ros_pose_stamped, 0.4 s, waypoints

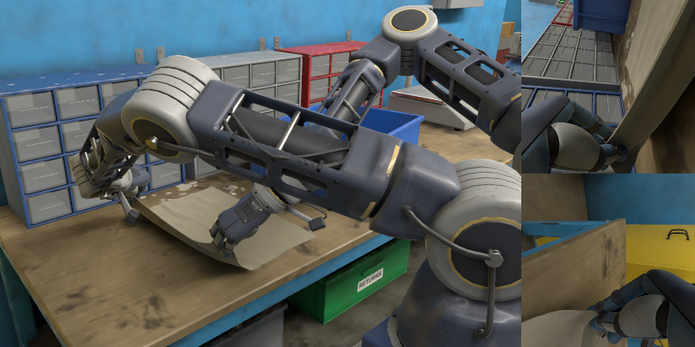R 607 174 963, 59 0 -81, -6 100 -5, 0, tips 13 40 105, 23 41 105, 4 40 106, -11 38 102. L 908 207 963, 59 -8 -80, -26 92 -28, 0, tips 13 -35 105, 17 -43 106, 3 -37 105, -11 -38 103. Camera 27 586 1393, 71 -60 -38, -65 -76 0
right_pose: {position: {x: 0.6073, y: 0.1739, z: 0.9629}, orientation: {x: -0.037, y: 0.950, z: -0.012, w: 0.310}}
right_gripper: {position: 0.0000}
right_thumb: {thumb_x: 0.0134, thumb_y: 0.0396, thumb_z: 0.1045}
right_index: {index_x: 0.0227, index_y: 0.0407, index_z: 0.1051}
right_middle: {middle_x: 0.0043, middle_y: 0.0404, middle_z: 0.1065}
right_ring: {ring_x: -0.0106, ring_y: 0.0384, ring_z: 0.1022}
left_pose: {position: {x: 0.9082, y: 0.2066, z: 0.9632}, orientation: {x: -0.172, y: 0.934, z: -0.096, w: 0.298}}
left_gripper: {position: 0.0000}
left_thumb: {thumb_x: 0.0131, thumb_y: -0.0353, thumb_z: 0.1047}
left_index: {index_x: 0.0173, index_y: -0.0433, index_z: 0.1056}
left_middle: {middle_x: 0.0025, middle_y: -0.0369, middle_z: 0.1050}
left_ring: {ring_x: -0.0106, ring_y: -0.0385, ring_z: 0.1026}

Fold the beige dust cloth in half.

right_pose: {position: {x: 0.6023, y: 0.2210, z: 0.9353}, orientation: {x: -0.038, y: 0.952, z: -0.007, w: 0.303}}
right_thumb: {thumb_x: 0.0148, thumb_y: 0.0594, thumb_z: 0.0955}
right_index: {index_x: 0.0158, index_y: 0.0293, index_z: 0.0996}
right_middle: {middle_x: 0.0041, middle_y: 0.0322, middle_z: 0.1016}
right_ring: {ring_x: -0.0106, ring_y: 0.0391, ring_z: 0.1022}
left_pose: {position: {x: 0.9032, y: 0.2542, z: 0.9354}, orientation: {x: -0.176, y: 0.932, z: -0.108, w: 0.299}}
left_thumb: {thumb_x: 0.0150, thumb_y: -0.0564, thumb_z: 0.0951}
left_index: {index_x: 0.0163, index_y: -0.0295, index_z: 0.0995}
left_middle: {middle_x: 0.0038, middle_y: -0.0316, middle_z: 0.1020}
left_ring: {ring_x: -0.0106, ring_y: -0.0393, ring_z: 0.1025}
